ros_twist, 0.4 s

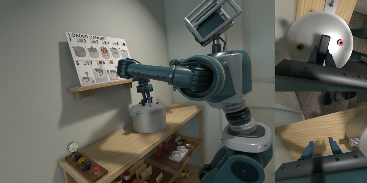R 397 -271 234, -1 0 -100, 0 100 0, 50. L 476 25 192, 0 -16 -99, -100 0 0, 24. Base. Camera -151 789 397, 68 -73 -13, -74 -67 -12

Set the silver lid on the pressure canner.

right_twist: {linear: {x: 0.000, y: 0.000, z: 0.000}, angular: {x: 0.00, y: 0.00, z: 0.00}}
right_gripper: {position: 0.050}
left_twist: {linear: {x: -0.001, y: 0.001, z: -0.009}, angular: {x: 0.01, y: 0.01, z: 0.00}}
left_gripper: {position: 0.045}
cmd_vel: {linear: {x: 0.000, y: 0.000}, angular: {z: 0.000}}
